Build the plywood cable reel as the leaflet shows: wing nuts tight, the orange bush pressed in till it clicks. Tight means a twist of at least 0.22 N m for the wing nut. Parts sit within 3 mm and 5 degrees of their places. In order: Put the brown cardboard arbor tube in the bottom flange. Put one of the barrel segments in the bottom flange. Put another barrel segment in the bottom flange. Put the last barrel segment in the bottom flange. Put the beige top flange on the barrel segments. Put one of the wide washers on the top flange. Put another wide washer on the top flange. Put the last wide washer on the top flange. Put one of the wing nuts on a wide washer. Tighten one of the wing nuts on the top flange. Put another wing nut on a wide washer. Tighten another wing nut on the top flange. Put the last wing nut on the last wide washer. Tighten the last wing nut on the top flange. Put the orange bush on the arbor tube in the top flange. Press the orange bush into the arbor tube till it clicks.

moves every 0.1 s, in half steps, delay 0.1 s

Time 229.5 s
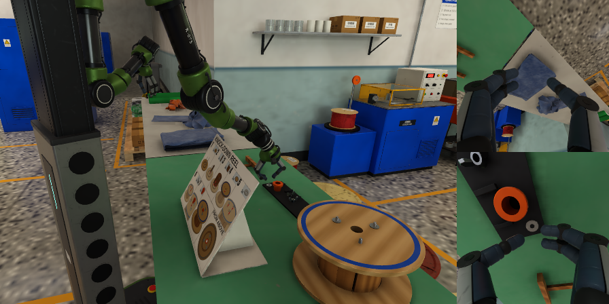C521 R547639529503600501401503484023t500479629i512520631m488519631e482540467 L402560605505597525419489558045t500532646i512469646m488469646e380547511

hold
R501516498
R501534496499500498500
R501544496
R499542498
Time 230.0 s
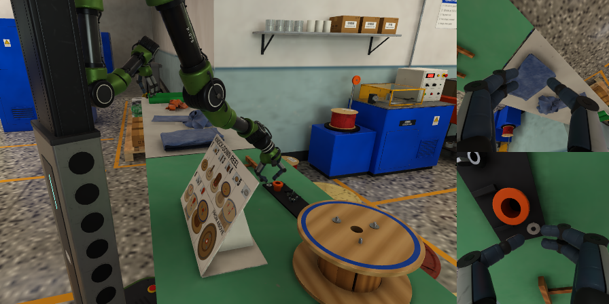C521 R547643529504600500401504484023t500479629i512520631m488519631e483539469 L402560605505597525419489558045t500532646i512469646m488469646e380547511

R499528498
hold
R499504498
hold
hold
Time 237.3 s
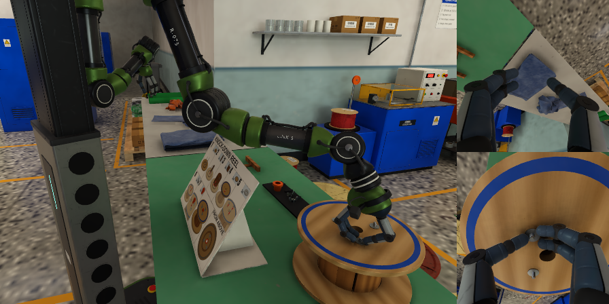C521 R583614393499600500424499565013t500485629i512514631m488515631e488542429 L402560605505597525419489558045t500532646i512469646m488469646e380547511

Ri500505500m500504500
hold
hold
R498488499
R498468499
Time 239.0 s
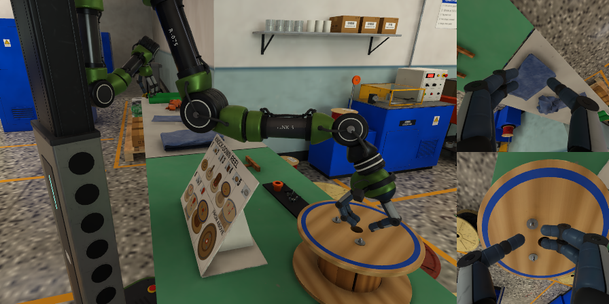C521 R583603393500600500424500565024t500479631i512520632m488520632e487543430 L402560605505597525419489558045t500532646i512469646m488469646e380547511

Rt500456510i500547509m500547509
hold
Rt500483498i500517498m500518498
hold
hold
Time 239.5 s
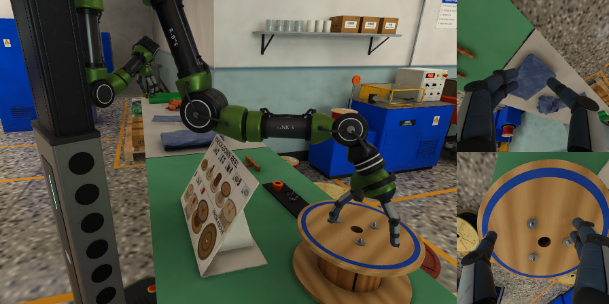C521 R583603393500600500424500565126t500429647i512572647m488572647e487543430 L402560605505597525419489558045t500532646i512469646m488469646e380547511

R496490507t500503500i500496500m500496500
R496482515t500512500i500488500m500487500
R494478531
R494478548501500498500t500510499i500490499m500490499
R490482568t500509499i500490499m500490499
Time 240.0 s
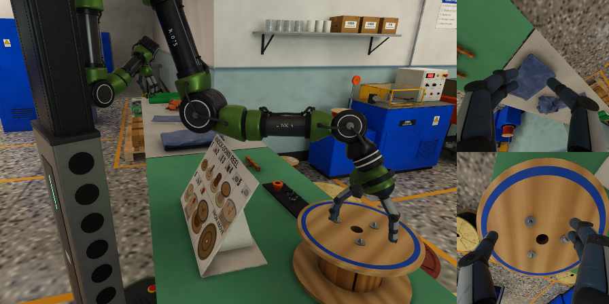C521 R582601395500600500424500565112t500435646i512564647m488564647e486543431 L402560604505597525419489558045t500532646i512469646m488469646e380547511

R491484582t500510499i500489499m500489499
R490488594t500511500i500489500m500489500
R490488599500498500500t500512500i500488500m500488500
R487494602t500512500i500487500m500487500
R487494602t500512500i500488500m500488500
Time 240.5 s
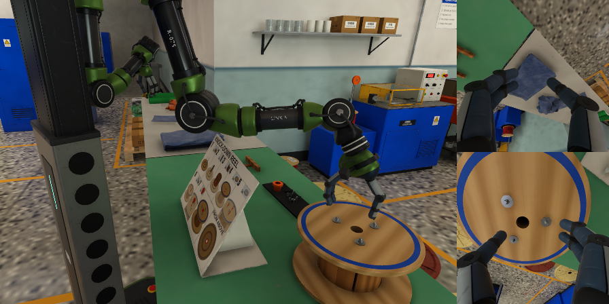C521 R581599412500600500424500565082t500449646i512549647m488549647e482544435 L402560605505597525419489558045t500532646i512469646m488469646e380547511

R489496603t500512500i500488500m500488500
R489498603t500512500i500488500m500488500
R489498603t500512500i500488500m500488500
R487500604500498500500t500512500i500488500m500488500
R489502603t500512500i500488500m500488500
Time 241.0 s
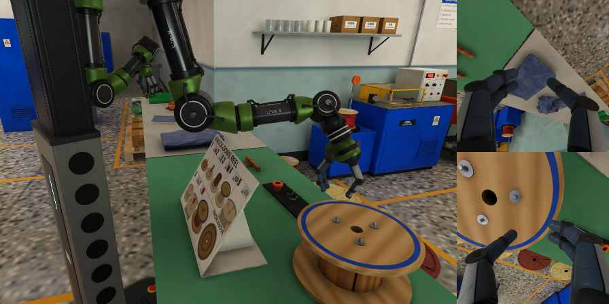C521 R579598433500600500424500565046t500467646i512531647m488531647e479545439 L402560605505597525419489558045t500532646i512469646m488469646e380547511

R489508603t500503499i500498500m500498500
R490516601t500503500i500498500m500498500
R488526598t500502500i500499500m500499500
R490538594t500506499i500495499m500495499
R492548587t500501500i500499500m500499500
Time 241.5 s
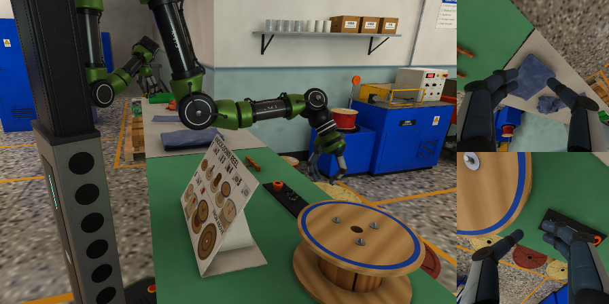C521 R577600453500600499423501564029t500477645i512523647m488523647e480545444 L402560605505597525419489558045t500532646i512469646m488469646e380547511

R492562577502498499500t500504499i500497499m500497499
R493572566t500500501i500499500m500499500
R493584552t500502500i500498500m500498500
R494590540t500505498i500496499m500496499
R497590526500500500500t500499500i500500501m500500501
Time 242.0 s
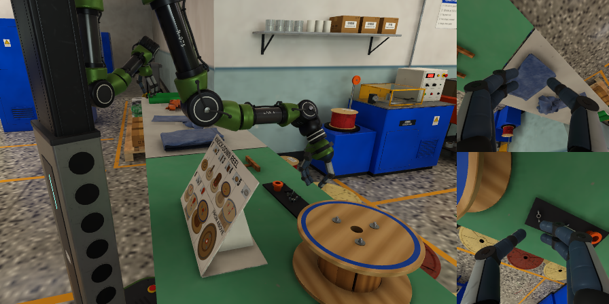C521 R576613469501600500423501563022t500480645i512519646m488519646e483544448 L402560605505597525419489558045t500532646i512469646m488469646e380547511

R496584515
R498570508
R497556503t500499501
R498536499
R498522499
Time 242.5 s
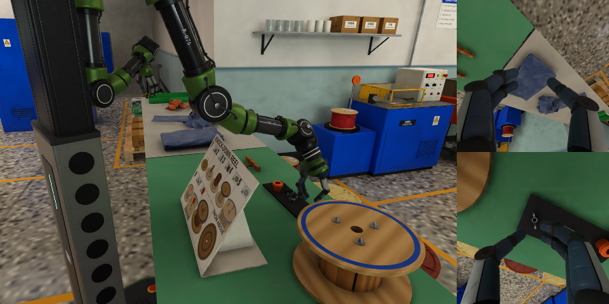C521 R576631473500600500423501563022t500480645i512519647m488519647e490541452 L402560605505597525419489558045t500532646i512469646m488469646e380547511

R498510499
hold
hold
hold
R497518497
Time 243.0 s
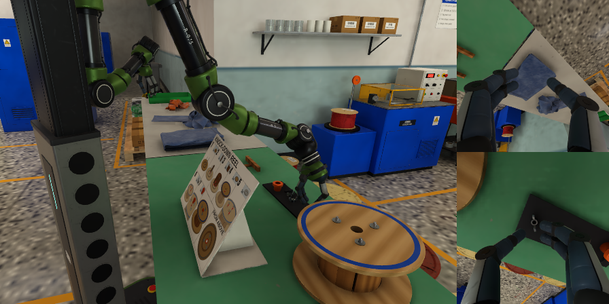C521 R576633473501600500423501563022t500480646i512519647m488519647e490541452 L402560605505597525419489558045t500532646i512469646m488469646e380547511

R495538497502498501500
R495554497
R497556497
R498540499
hold
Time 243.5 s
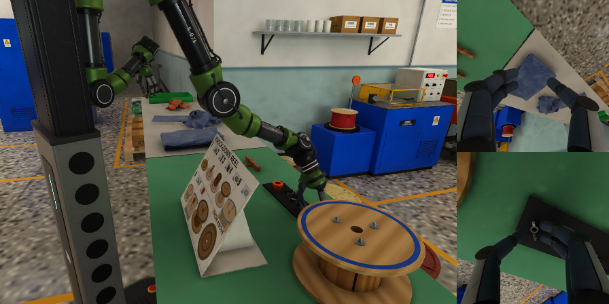C521 R576641472500600500422500563022t500480646i512519647m488519647e494539454 L402560605505597525419489558045t500532646i512469646m488469646e380547511

R498506499
hold
hold
hold
Rt500506500i500494500m500494500
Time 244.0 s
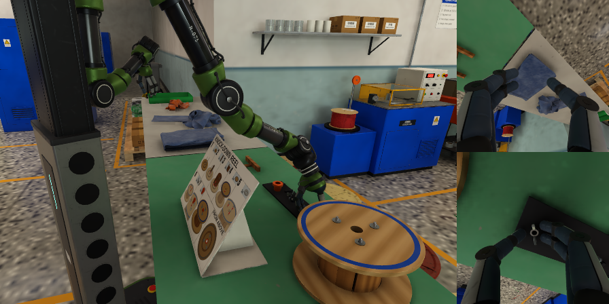C521 R576643472500600500422500563022t500480646i512519647m488519647e496538455 L402560605505597525419489558045t500532646i512469646m488469646e380547511

hold
Rt500506500i500494500m500494500
Rt500506500i500494500m500494500
Rt500506500i500494500m500494500
Rt500506500i500494500m500494500
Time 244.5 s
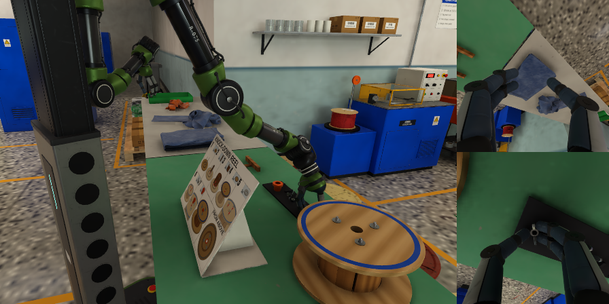C521 R576643472500600500422500563008t500487646i512512647m488512647e496538455 L402560605505597525419489558045t500532646i512469646m488469646e380547511

Rt500503499i500498499m500497499
Rt500506497i500496498m500496498
Rt500508496i500494497m500494497
hold
Ri500493497m500493497
Rt500508497
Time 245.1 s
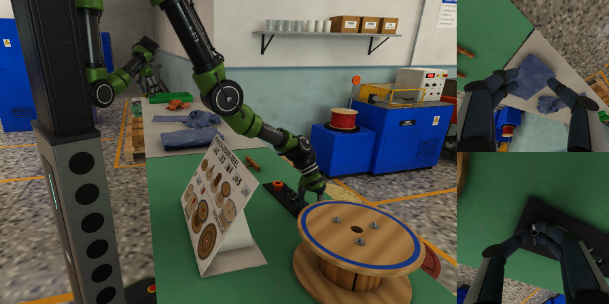C521 R576643472500600500422500563005t500489646i512511647m488511647e496538455 L402560605505597525419489558045t500532646i512469646m488469646e380547511

R498492499
R498480499
R501458498
R499430496
R505398483
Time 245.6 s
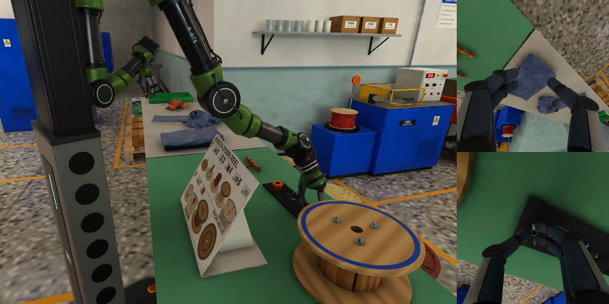C521 R576639472500600500422500563005t500489646i512511647m488510647e494539454 L402560605505597525419489558045t500532646i512469646m488469646e380547511

R512368464500498500500
R524356434500496500500
R538362404500492500500
R549382376498492501500
R559402356498490501500
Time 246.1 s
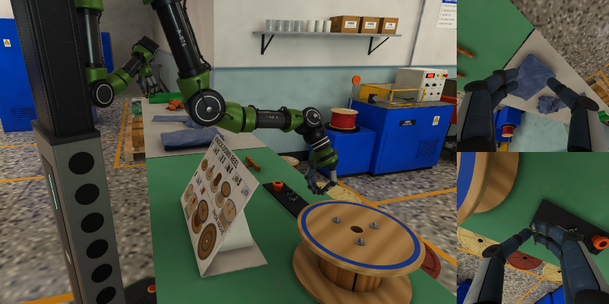C521 R580614462501600501421500561005t500489646i512511647m488510647e485543447 L402560605505597525419489558045t500532646i512469646m488469646e380547511

R563422347498490501500
R565436341500490500500
R563448341498490499500
R560458344498490499500
R553478363499490498500
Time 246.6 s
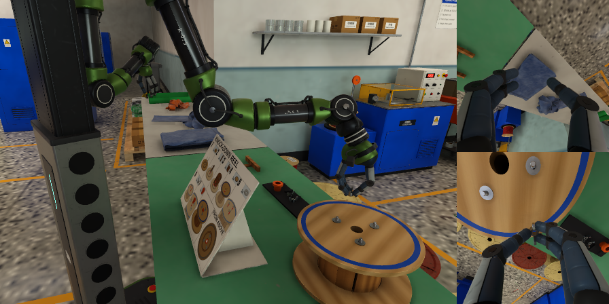C521 R593600431500600500416499555005t500489646i512511647m488510647e491541440 L402560605505597525419489558045t500532646i512469646m488469646e380547511

R544504390
R529522423
R516522457498498499500
R505514481
hold
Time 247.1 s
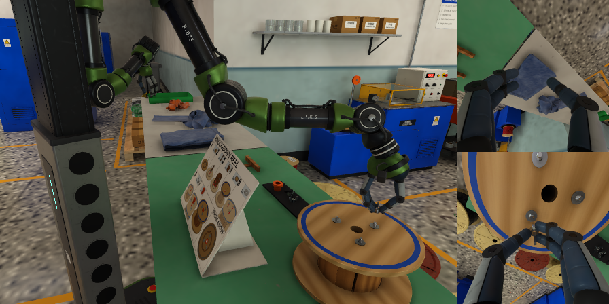C521 R601601413500600500414500552005t500489646i512511647m488510647e500538433 L402560604505597525419489558045t500532646i512469646m488469646e380547511

hold
hold
hold
R492510490
R489520480502500499500
R489526480
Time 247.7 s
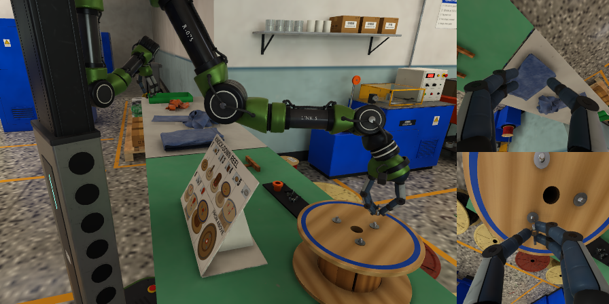C521 R601602412500600499414500552005t500489646i512511647m488510647e500537433 L402560605505597525419489558045t500532646i512469646m488469646e380547511

R491524487
R495520495
R496516499
R498510501
R498504501
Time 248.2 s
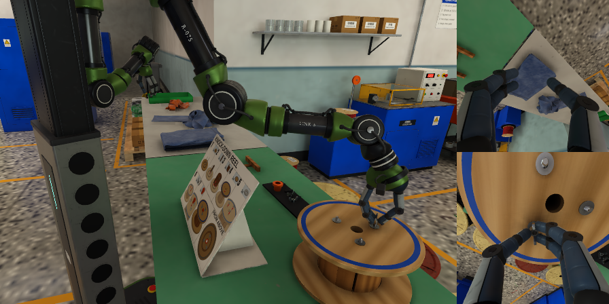C521 R600608409500600500414500552005t500489646i512511647m488510647e500537432 L402560604505597525419489558045t500532646i512469646m488469646e380547511

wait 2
Rt500506497i500495498m500495498
Rt500502499i500498499m500498499
Rt500499500i500501500m500501500
Rt500498500i500502500m500502500
Rt500497500i500504500m500504500
Rt500496500i500505500m500505500
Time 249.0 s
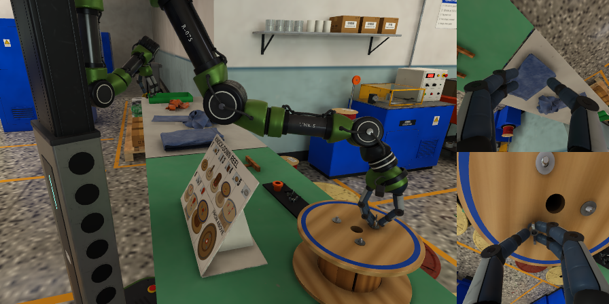C521 R600608410500600500414500552008t500487646i512512647m488512647e500537432 L402560605505597525419489558045t500532646i512469646m488469646e380547511

Rm500504500
Ri500502500
R497498497503502503500
R496494493513516520500
R495490488525536538500
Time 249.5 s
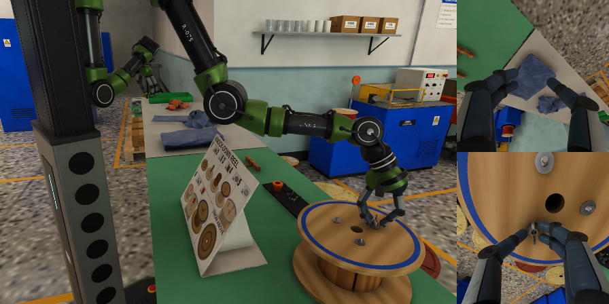C521 R599608410499600501415499552016t500483646i512516647m488516647e500537432 L402560605505597525419489558045t500532646i512469646m488469646e380547511

R492488492528572534500i500499500m500499500
R491490496522608520500
R489494501510634509500
R491494504501646502500
R491494504498650501500
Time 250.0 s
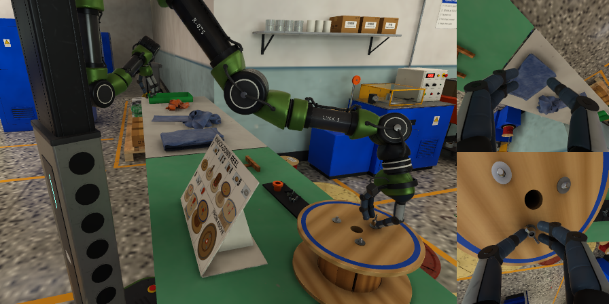C521 R598607409491597522462476590016t500483646i512515647m488515647e513530428 L402560604505597525419489558045t500532646i512469646m488469646e380547511

R493496504498652501500t500501499m500500499
R495498505498652501500t500502499
R497498505498652501500t500503499
R498498506499652502500t500503499
R498496506499652502500t500503499
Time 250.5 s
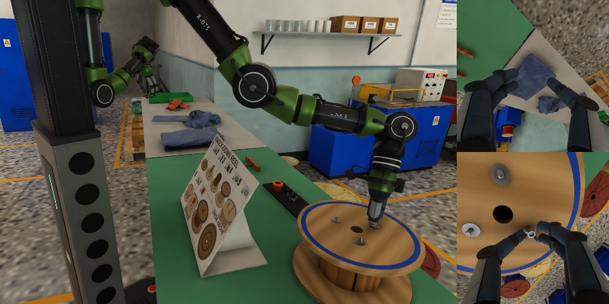C521 R598607410514597518560477577017t500482646i512515647m488516646e518526428 L402560604505597525419489558045t500532646i512469646m488469646e380547511

R500496506499652502500
R500496506499650502500t500503499
R503496505500650500500
R503496503502652501500
R504496501502652501500t500504499
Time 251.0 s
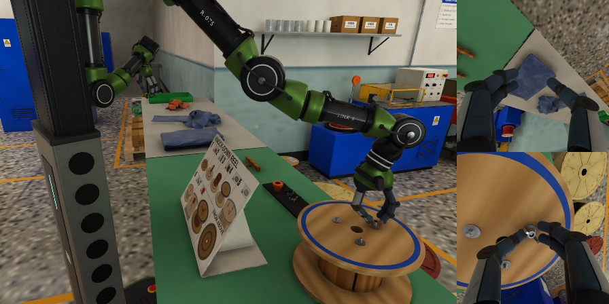C521 R599607411523597496596476486016t500482646i512515647m488516646e522522426 L402560604505597525419489558045t500532646i512469646m488469646e380547511

R502494501502636501500
R498484499502556501500
R494472500502464501500
R492466498500392500500
R490466497500358500500
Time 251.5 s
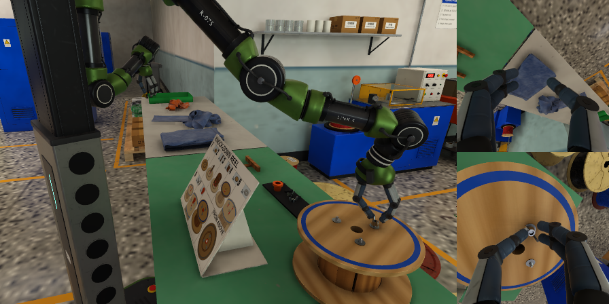C521 R600604411521597489584477452013t500485645i512515647m488516646e522522425 L402560605505597525419489558045t500532646i512469646m488469646e380547511

R486476496499346502500t500500499
R486486496499342502500t500498500
R486494496498342501500t500497501
R489496495498342501500
R491496494498342501500
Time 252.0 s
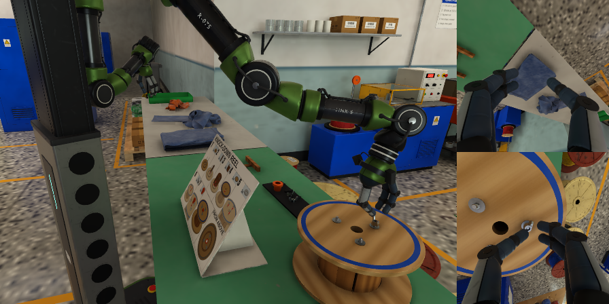C521 R599601411522597511587476543014t500484645i512515647m488516646e519525427 L402560604505597525419489558045t500532646i512469646m488469646e380547511

R492498492498342501500
R494498490496342501500
R496498491496342499500
R498498491496342499500
R500500492498342499500
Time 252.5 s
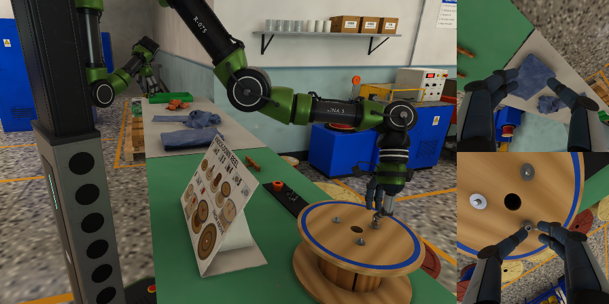C521 R598601410500597524500476597015t500483646i512515647m488516646e515528429 L402560604505597525419489558045t500532646i512469646m488469646e380547511

R502510494498342499500
R504522493499358498500
R501528496499442498500
R497528497499536498500
R491518502499608498500
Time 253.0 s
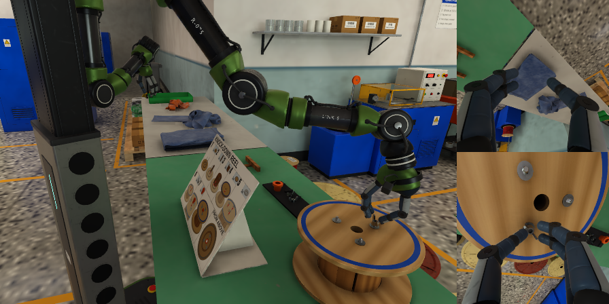C521 R599605409482597516428476566015t500483646i512515647m488516646e512530428 L402560604505597525419489558045t500532646i512469646m488469646e380547511

R491510504499642498500
R491504504498654499500t500501500
R493500504498656499500
R493500504498658501500
R494498507499658502500t500502499
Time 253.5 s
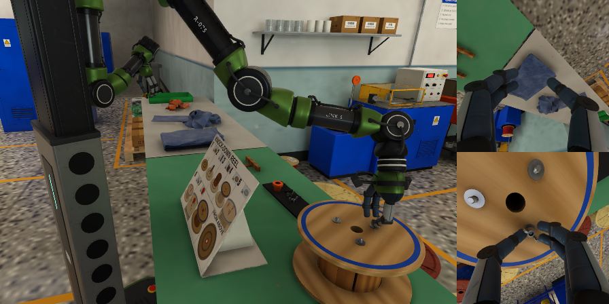C521 R598607410504597523514476596016t500482646i512515647m488516646e515528428 L402560604505597525419489558045t500532646i512469646m488469646e380547511

R498498508499658502500
R498498508499658502500t500502499
R500496506499658502500
R501496504499658502500
R503496503501658502500t500502500
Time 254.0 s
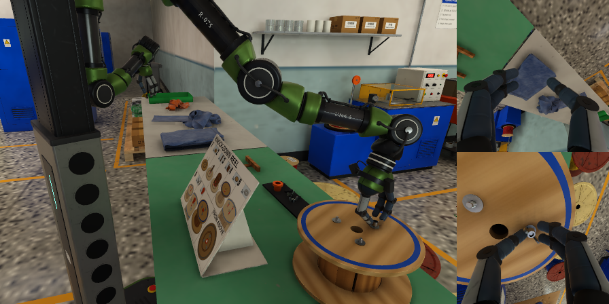C521 R599607411523597504595477520016t500483645i512515647m488516646e522522427 L402560604505597525419489558045t500532646i512469646m488469646e380547511

R503498503502658501500t500503500
R504496501502658501500
R502496501502642501500
R498484499502560501500
R494472500502466501500
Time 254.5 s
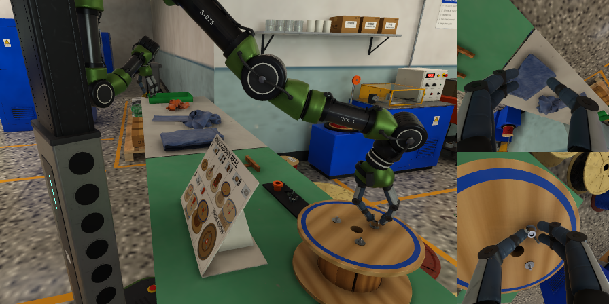C521 R600607411517597484573477435015t500483646i512515647m488516646e523521425 L402560605505597525419489558045t500532646i512469646m488469646e380547511

R492466500500392500500t500502499
R490466499500358500500
R486476496499346502500t500500499
R486486496499344502500t500499500
R487494494498342501500
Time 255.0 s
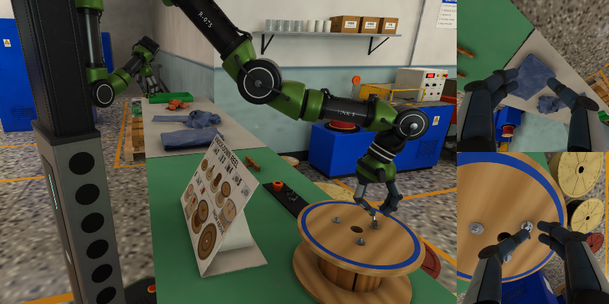C521 R599602411524597501597476502013t500485645i512515647m488516646e521523426 L402560605505597525419489558045t500532646i512469646m488469646e380547511

R489496493498342501500t500499501
R492496492498342501500
R492498492498342501500t500499500
R494498492498342501500
R496498493496342499500
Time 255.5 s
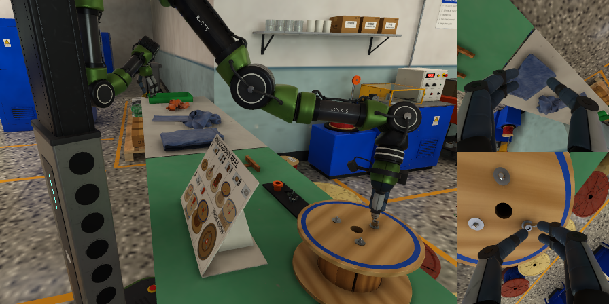C521 R598602410510597522542476587015t500484645i512515647m488516646e517527428 L402560604505597525419489558045t500532646i512469646m488469646e380547511

R498498491496342499500
R500500492496342499500
R502510492499342498500
R506520493499350498500
R503520495499392498500
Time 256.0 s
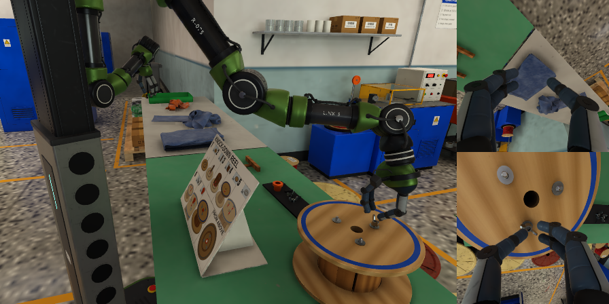C521 R598603409483597517433476570015t500483645i512515647m488516646e512530428 L402560605505597525419489558045t500532646i512469646m488469646e380547511

hold
R499504498499476498500
hold
hold
hold
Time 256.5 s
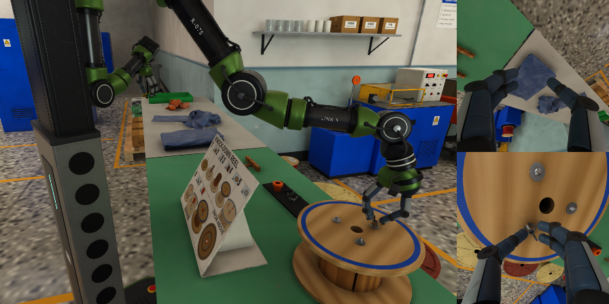C521 R599605408480597511417477550015t500483645i512515647m488516646e512530428 L402560605505597525419489558045t500532646i512469646m488469646e380547511

hold
hold
R496506501500548500500
R493514502502598501500
R491512504501636498500
R491506504500652500500
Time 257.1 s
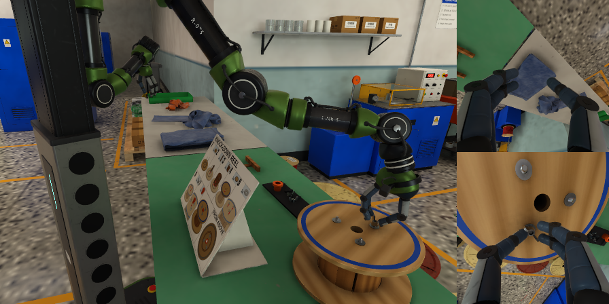C521 R598607409486597519443476579016t500483645i512515647m488516646e513530428 L402560604505597525419489558045t500532646i512469646m488469646e380547511

R493502504498656499500
R495500505498658499500
R495500505498658501500t500502500
R497498505499658502500
R498498506499658502500
